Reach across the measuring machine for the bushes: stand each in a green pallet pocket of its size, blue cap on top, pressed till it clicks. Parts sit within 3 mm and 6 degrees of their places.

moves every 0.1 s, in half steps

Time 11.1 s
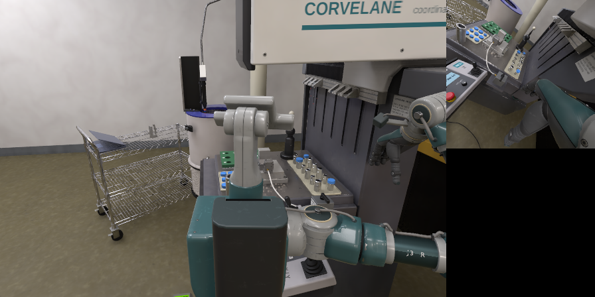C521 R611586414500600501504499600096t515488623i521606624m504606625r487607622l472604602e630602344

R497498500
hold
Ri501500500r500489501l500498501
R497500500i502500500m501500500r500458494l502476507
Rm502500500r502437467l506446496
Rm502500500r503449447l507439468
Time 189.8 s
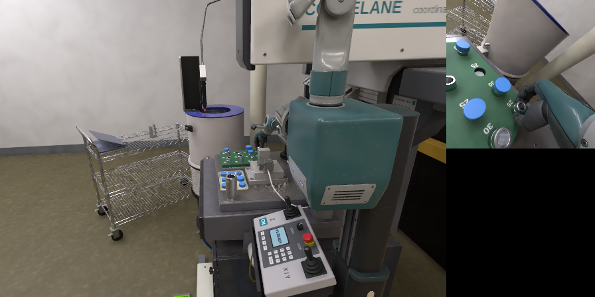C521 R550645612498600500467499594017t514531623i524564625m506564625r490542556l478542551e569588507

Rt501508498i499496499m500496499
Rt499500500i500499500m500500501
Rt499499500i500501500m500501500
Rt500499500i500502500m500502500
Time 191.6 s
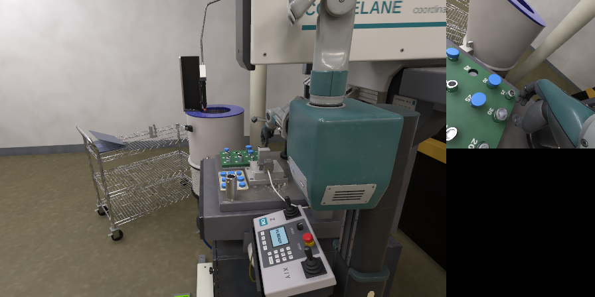C521 R557633601498600501491499600025t514527624i524567625m506568625r490540562l478540556e584598496

R522498456498540499500r500500502l500500502
R523498454500538497500r500500502
R529500447498536499500r500500502
R538500436498532499500r500500502l501500501
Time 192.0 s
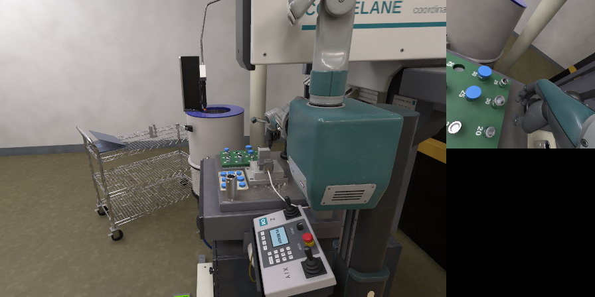C521 R562632592500600501518499598026t514527624i524567625m506568625r490540564l478540558e588604490

R554500428498522499500e538522451
R571500426498510499500l500500501
R587500441l500499501
R596498468
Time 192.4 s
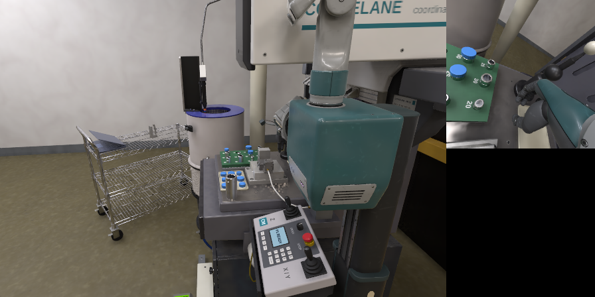C521 R576633577500600500531500595026t514527624i524567625m506568625r490540566l478540559e597608478

R592500496
R583506511
R561512512
R538516507
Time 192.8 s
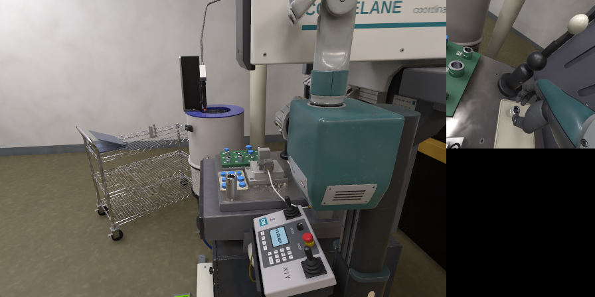C521 R593634578500600500531500595026t514527624i524567625m506568625r490540566l478539559e602606475

R519516502
R504510501
R498504499
hold
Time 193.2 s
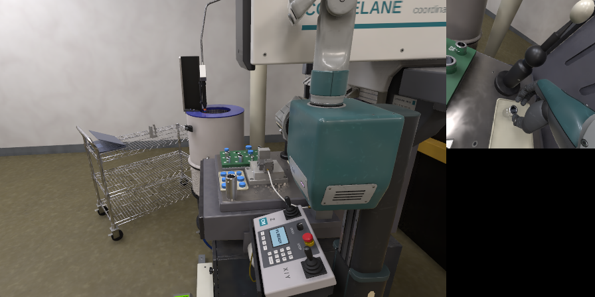C521 R596637578500600500531500595026t514527624i524567625m506568625r490540566l478539559e602606475

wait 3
R498498499
R497498500
hold
hold
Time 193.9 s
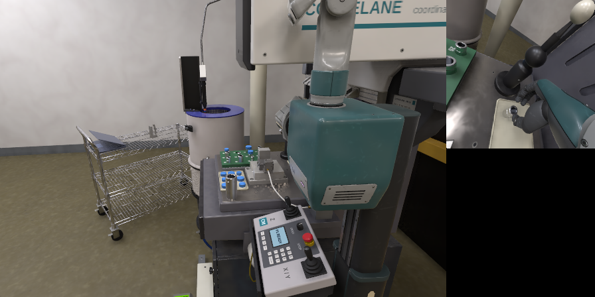C521 R596637579500600500531500595026t514527624i524567625m506568625r490540566l478539559e602606475

R498500499
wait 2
R498510496t501497500i500503500m500502500
R498524496
R501536496
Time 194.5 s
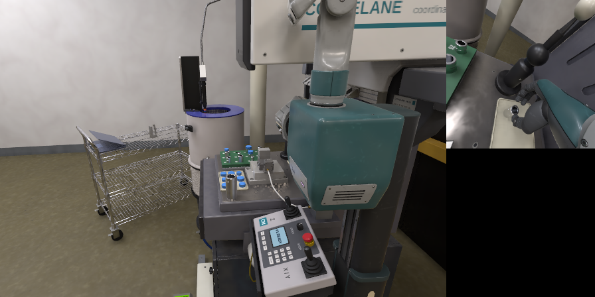C521 R596638579500600500531500595028t515525624i524569625m506569625r490540566l478539559e602607474

R500538497
R500530497
R498520499
R498508499
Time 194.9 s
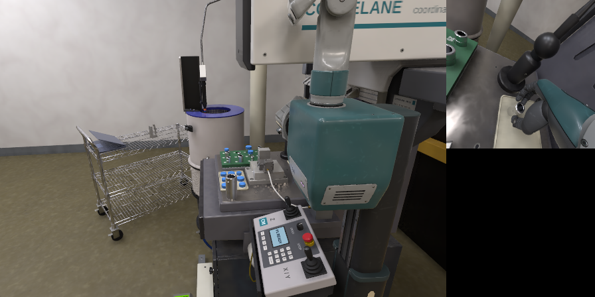C521 R596645579500600500531500595031t515524624i524570625m506570625r490540566l478539559e600609473

hold
R497498498
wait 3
R498500496t500504500i500496500m500495500
hold
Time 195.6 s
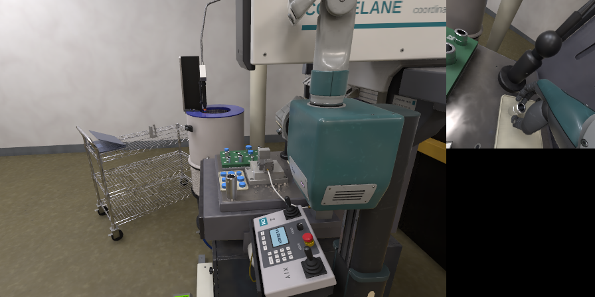C521 R596646579500600500531500595030t515524624i524569625m506569625r490540566l478539559e600609473

Ri500496501m500495500
Rt500503501i500496501m500496500
Rt500503501i500496500m500499500
Rt500503500
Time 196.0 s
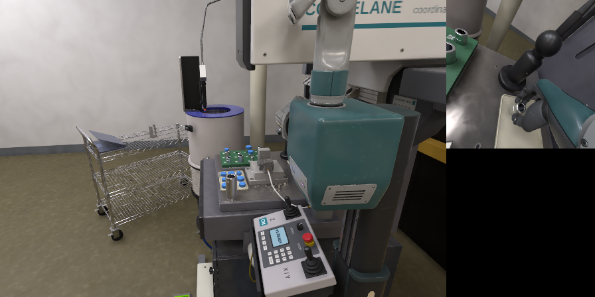C521 R596646579500600500531500595021t515528625i524564626m506564626r490540566l478539559e600609473

Rt500503499i499496499m500497499
Rt500507498i499495499m500495498r500500498l500501498
R497486498t501509497i499493498m500493498r500500497l501500497
R497468498t501510497i499494498m500495498l501501497
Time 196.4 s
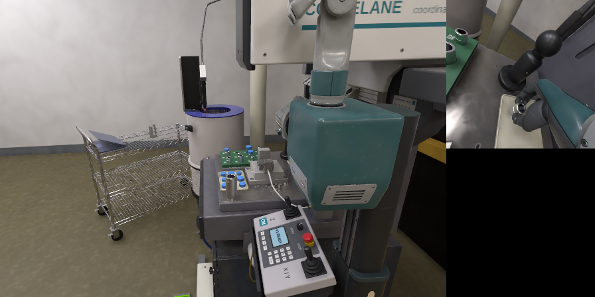C521 R596646579500600500531500595019t515529624i524563626m506563625r490540565l478539558e600609473

R497440498t501511497i499493498m500494498r500500497l501501498
R495420496t500508498i499495499m500496499r500500497l501501498
R484416495500498500500t500510498m500495499l500500498
R467428490500494500500t501511497i499494498m500495498r500500497l500500498
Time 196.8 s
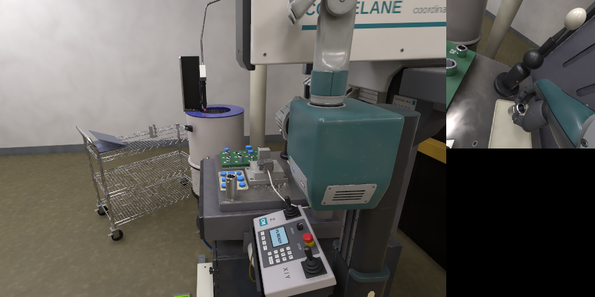C521 R595632578500600500531500595018t515529624i524562626m506563626r490540561l479540555e603605475

R440452483500486500500l500500498
R416472480498476499500t501509498i499495499r500501497l500501498e497496510
R397488488498468499500t501508498m500496498l500501498e489496517
R395496501500466500500
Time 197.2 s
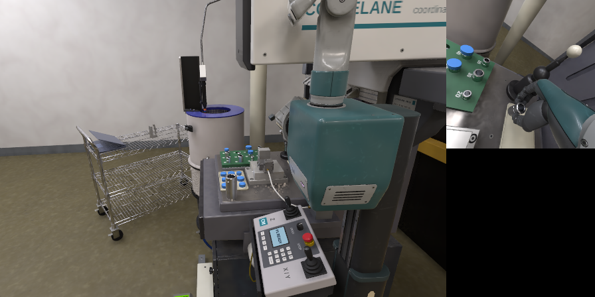C521 R583626576500600500519500598018t515529624i524562626m506562625r490541558l479541553e602604477

R393498520500466500500t500507499i499496499r499501499
R397500534500468500500t500506499m500497499r499502500
R399498545500476500500l500500501
R404498552500486500500t500505499i500497499m500498500r500501501
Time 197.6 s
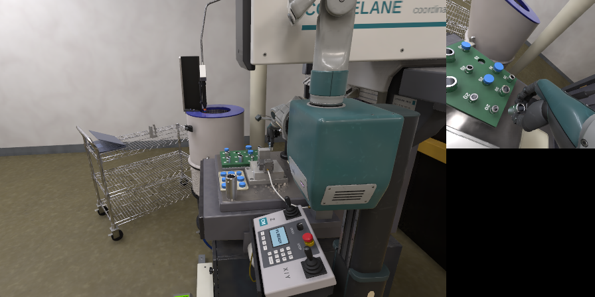C521 R559626582501600500495500600019t515528625i524562626m506562625r490542557l478541552e595602486

R406496556t500504499i500498499r500500502l500499502
R407498557r500499502l501499502
R407498557502500501500t501503499m500498499r500499503l501499502
R406496558r500499503l501499502
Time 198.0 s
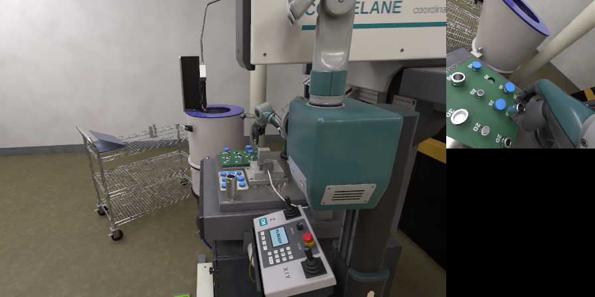C521 R540626594500600499492501600019t515528625i524562626m506563626r490542560l479540554e581597499

R407498557
R408502555t500507498i499497499m500497499l500500501
R421512550t500509498i499496499r500500498l500501499
R435522541t500510498m500496499l500501498
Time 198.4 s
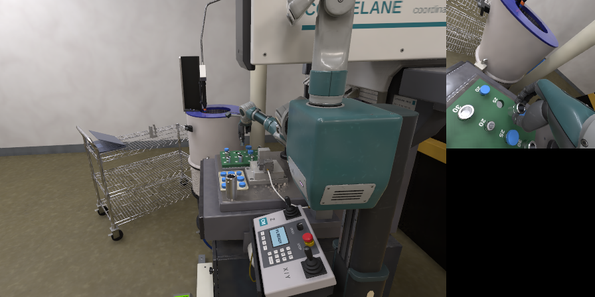C521 R522627606500600499492501600019t515529624i524562626m506562626r490541561l479540555e564588509

R463538524t501510498i499495499m500495498r500500497
R487546507r500501497l500501498
R500546497t501508498l500501498
R502534494t500506498i500496498m499496498r500501498
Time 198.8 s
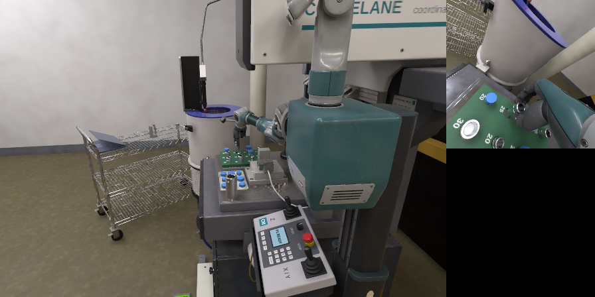C521 R517635610501600500492500600018t516529624i524563626m507562626r490542558l478541553e557586510

R502518494t500505499i500496499m499497499
R502508494i500497499r500500501l501499501
Rt501508498i499497499m500497499
Rt501509498i499496499r499500500
